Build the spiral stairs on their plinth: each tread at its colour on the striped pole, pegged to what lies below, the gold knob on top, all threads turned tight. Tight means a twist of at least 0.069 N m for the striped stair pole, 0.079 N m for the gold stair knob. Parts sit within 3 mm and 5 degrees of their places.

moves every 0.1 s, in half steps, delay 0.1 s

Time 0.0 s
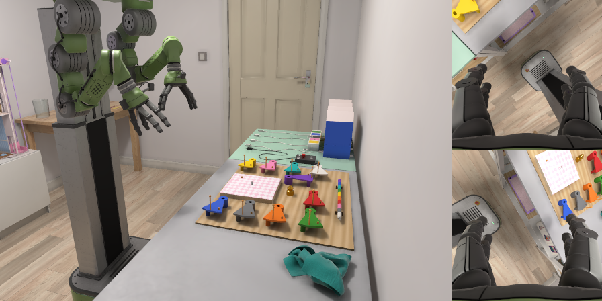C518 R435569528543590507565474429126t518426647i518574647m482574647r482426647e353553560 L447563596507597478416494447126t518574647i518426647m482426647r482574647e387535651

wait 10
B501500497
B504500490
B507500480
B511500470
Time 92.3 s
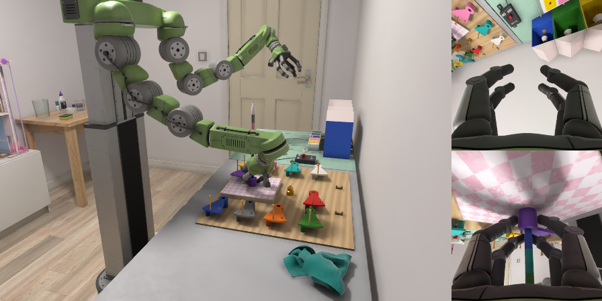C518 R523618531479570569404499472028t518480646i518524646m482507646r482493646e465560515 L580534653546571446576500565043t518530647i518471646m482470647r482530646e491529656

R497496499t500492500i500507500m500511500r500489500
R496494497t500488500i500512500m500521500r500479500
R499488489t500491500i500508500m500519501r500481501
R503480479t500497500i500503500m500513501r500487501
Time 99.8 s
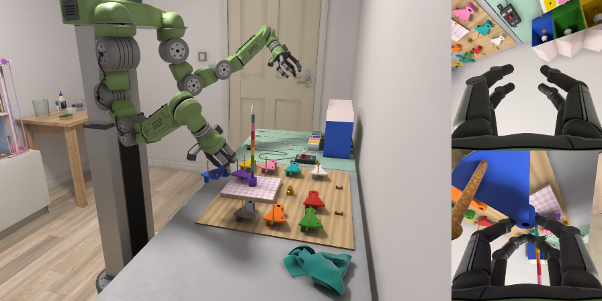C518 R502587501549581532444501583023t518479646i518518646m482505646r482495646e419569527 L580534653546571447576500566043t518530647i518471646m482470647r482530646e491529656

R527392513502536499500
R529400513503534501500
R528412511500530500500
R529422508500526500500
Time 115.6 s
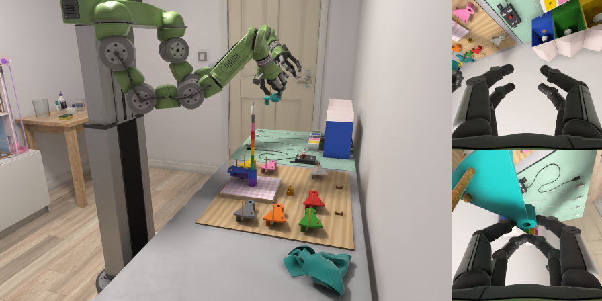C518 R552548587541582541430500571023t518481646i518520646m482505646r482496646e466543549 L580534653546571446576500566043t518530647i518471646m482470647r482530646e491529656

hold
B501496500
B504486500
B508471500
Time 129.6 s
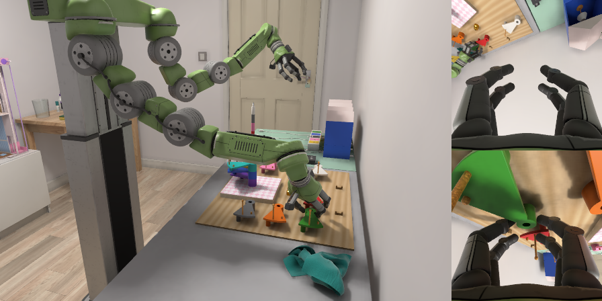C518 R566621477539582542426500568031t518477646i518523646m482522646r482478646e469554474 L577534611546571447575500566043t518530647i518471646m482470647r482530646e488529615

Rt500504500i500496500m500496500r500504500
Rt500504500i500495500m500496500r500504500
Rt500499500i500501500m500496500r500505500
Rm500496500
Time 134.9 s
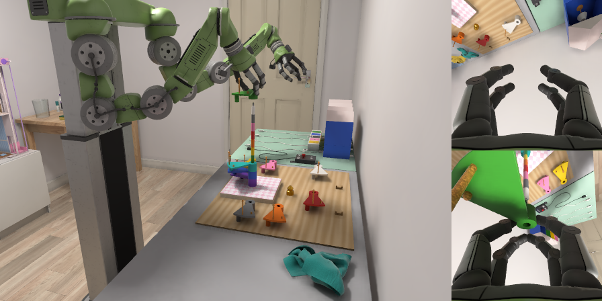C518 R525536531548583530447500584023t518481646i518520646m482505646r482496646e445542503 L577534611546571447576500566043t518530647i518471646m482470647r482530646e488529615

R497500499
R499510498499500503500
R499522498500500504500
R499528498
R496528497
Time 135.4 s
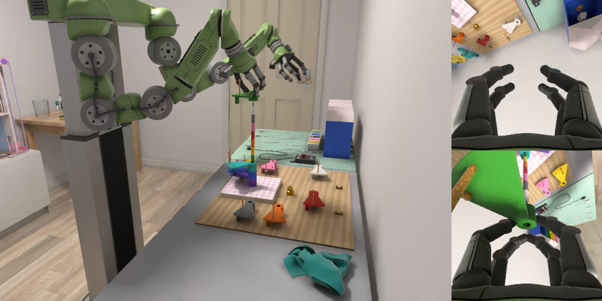C518 R526539531546584530446499584023t518481646i518520646m482505646r482496646e445544503 L577534612546571447575500566043t518530647i518471646m482470647r482530646e488529615

R496526497
R497528499
R497530499500502500500
R497536499500506500500
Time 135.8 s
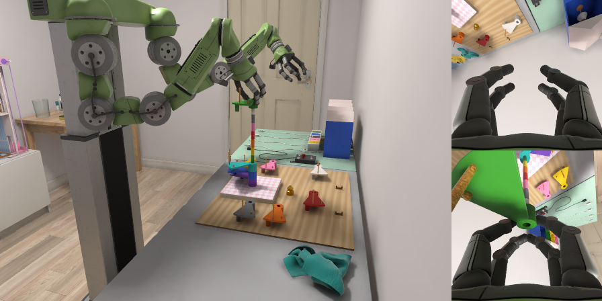C518 R526546531546584530447499585023t518481646i518520646m482505646r482496646e443549502 L577534611546571447576500566043t518530647i518471646m482470647r482530646e488529615

R496548497498510501500
R496558497500514500500
R496566497500516500500
R497568499500516500500
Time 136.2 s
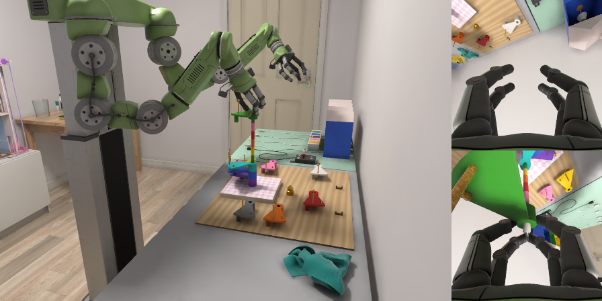C518 R526557530548584526454499589023t518481646i518520646m482505646r482496646e439557503 L577534612546571447576500566043t518530647i518471646m482470647r482530646e488529615

R497568499500514500500
R496568497499514498500
R496568497499516498500
R497566499500514500500
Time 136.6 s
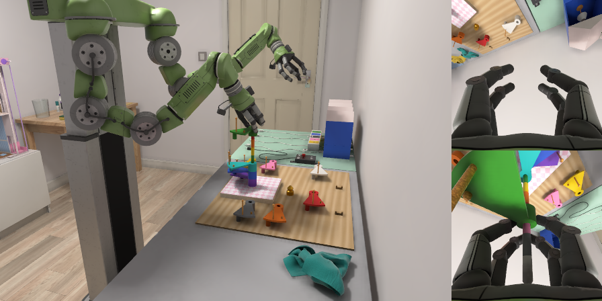C518 R526572530551584520464500593023t518481646i518520646m482505646r482496646e432566502 L577534611546571447576500566043t518530647i518471646m482470647r482530646e488529615

R499562498500510500500
R496558497
R496552497
R497542499
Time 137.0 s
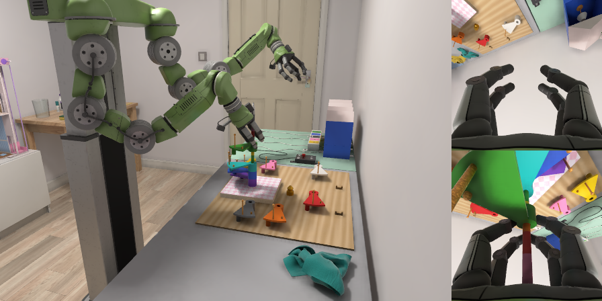C518 R526586530552584517470500595023t518481646i518520646m482505646r482496646e428571502 L577534612546571447575500566043t518530647i518471646m482470647r482530646e488529615

R497524499
hold
Rt500522491i500467483
R497498499
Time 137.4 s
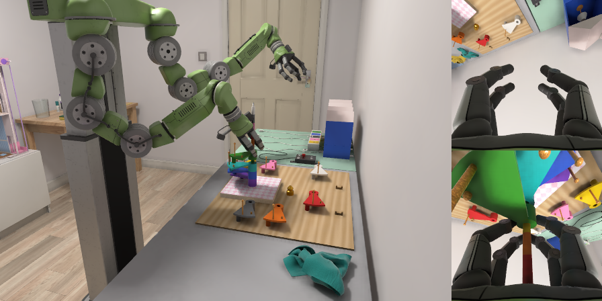C518 R526591530552584517470500595023t518481646i518520646m482505646r482496646e427572501 L577534611546571447575500566043t518530647i518471646m482470647r482530646e488529615

hold
R497504499
R497508499
R497510499
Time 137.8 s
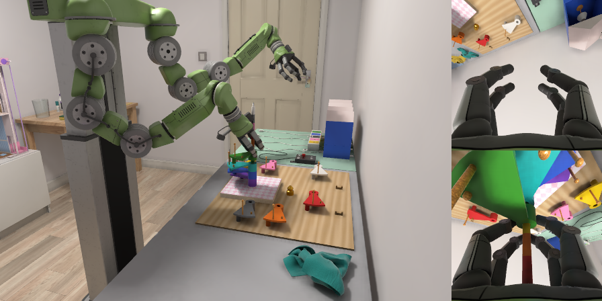C518 R526592530552584517470500595023t518480646i518520646m482505646r482496646e426573501 L577534611546571447575500566043t518530647i518471646m482470647r482530646e488529615

R497510499
R497510499
R497510499
R497508499
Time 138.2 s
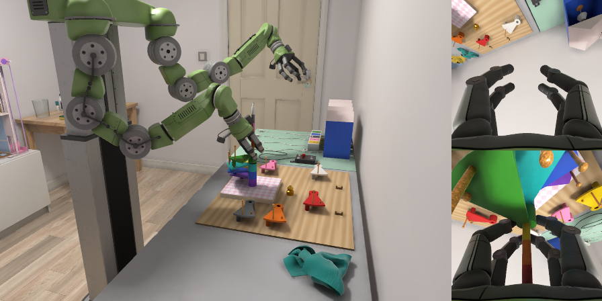C518 R526594530552584517470500595023t518480646i518520646m482505646r482496646e426573501 L577534611546571447575500566043t518530647i518471646m482470647r482530646e488529615

R497504499
Re503514501
hold
hold
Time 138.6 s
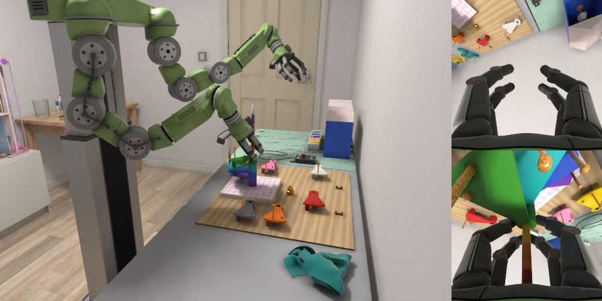C518 R526595530552584517470500595023t518480646i518520646m482505646r482496646e426574501 L577534611546571447575500566043t518530647i518471646m482470647r482530646e488529615

Rt501517493i500475489m500475485r500526485
Rt500506498i500491497m500491496r500509496
Rt500499500i500501500m500501500r500499500
Rt500499500i500501500m500501500
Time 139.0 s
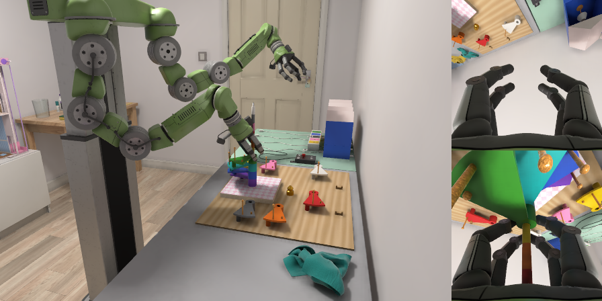C518 R526595530552584517470500595026t518479646i518521646m482506646r482494647e426574501 L577534611546571447576500566043t518530647i518471646m482470647r482530646e488529615

Rt500498500i500501500m500501500r500499500
Rt500498500i500501500m500501500r500498500
Rt500494500i500505500m500506500r500494500
Rt500489500i500511500m500518500r500483500
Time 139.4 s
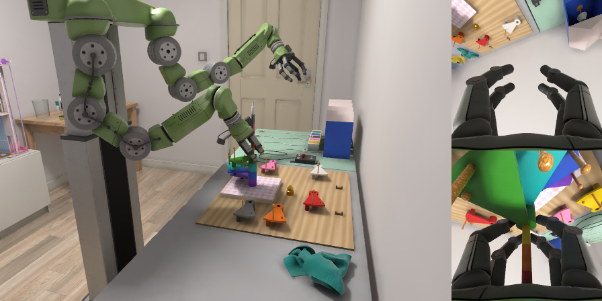C518 R526595530552584517470500595031t518476646i518523646m482509647r482492647e426574501 L577534611546571447575500566043t518530647i518471646m482470647r482530646e488529615

Rm500521500r500479500
Rt500495500i500506500
Rt500500501i500500501
Rt500503501i500498501r500496500
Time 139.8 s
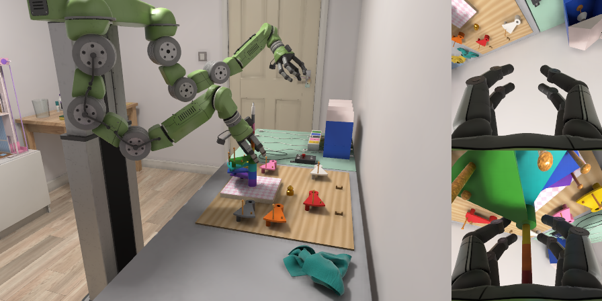C518 R526595530552584517470500595049t518467646i518532647m482529647r482472647e426574501 L577534611546571447575500566043t518530647i518471646m482470647r482530646e488529615

Ri500498500
hold
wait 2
R497496499
hold
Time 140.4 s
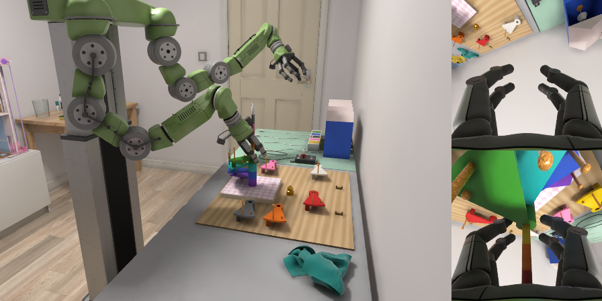C518 R526595530552584517470500595044t518470647i518530647m482530647r482471647e426574501 L577534611546571447575500566043t518530647i518471646m482470647r482530646e488529615

R495494498
R487482496
R476466492
R467454487
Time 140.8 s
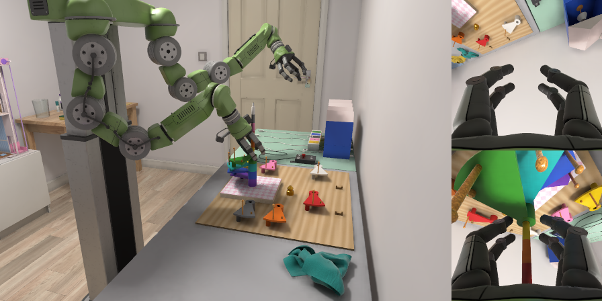C518 R524591529552584517470500595044t518470647i518530647m482530647r482471647e424574501 L577534612546571447576500566043t518530647i518471646m482470647r482530646e488529615

R461442488
R453432490500496500500
R446426496500492500500
R443434515501486497500e487484500
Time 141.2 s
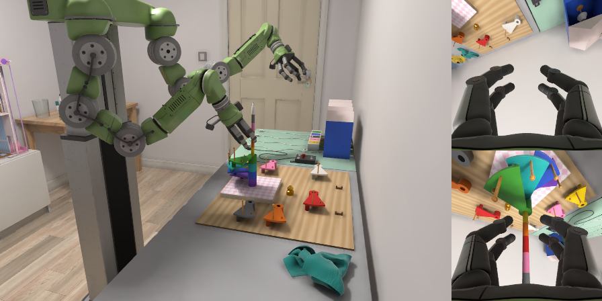C518 R514577527552583518467500595044t518470647i518530647m482530647r482471647e421570500 L577534611546571446576500566043t518530647i518471646m482470647r482530646e488529615

R449450541501480497500e491492504
R476478572501480497500
R504504601502480499500
R527524612502482499500
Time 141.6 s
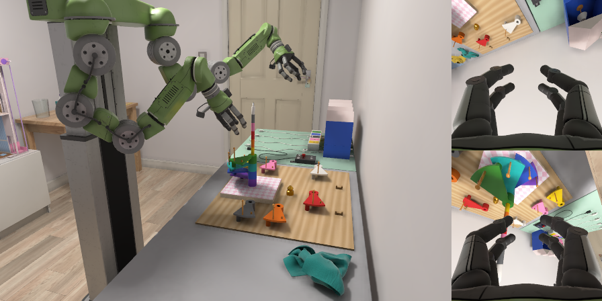C518 R509572543551582526454500589044t518470647i518530647m482530647r482471647e422569503 L576534611546571447575500566043t518530647i518471646m482470647r482530646e488529615

R539534610502486499500
R536546607502486499500
R526558606501482497500
R515574597503480496500
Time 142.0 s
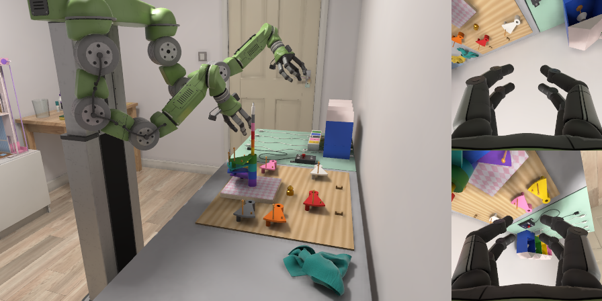C518 R517582567547582532444500583044t518470647i518530647m482530647r482471647e430569511 L577534612546571447575500566043t518530647i518471646m482470647r482530646e488529615

R508586588503478496500
R513596576504480498500
R522596563504484498500
R525580546501490497500
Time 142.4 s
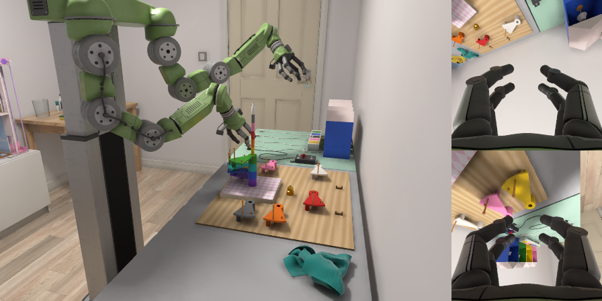C518 R520601584543582539433500574044t518470647i518530647m482530647r482471647e433573516 L576534611546571447575500566043t518530647i518471646m482470647r482530646e488529615

R521556530501494497500
R511528513
R503508501
hold
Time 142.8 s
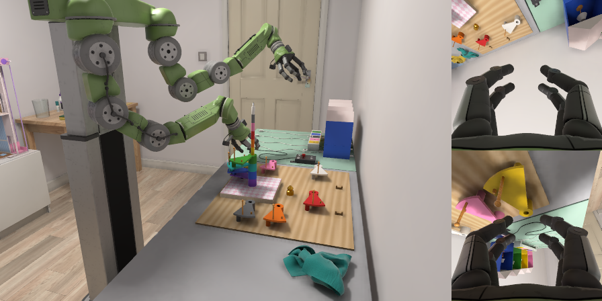C518 R523609588543581540431500573044t518470647i518530647m482530647r482471647e435573518 L577534612546571447575500566043t518530647i518471646m482470647r482530646e488529615

hold
R508518507
R518538518
R520542521
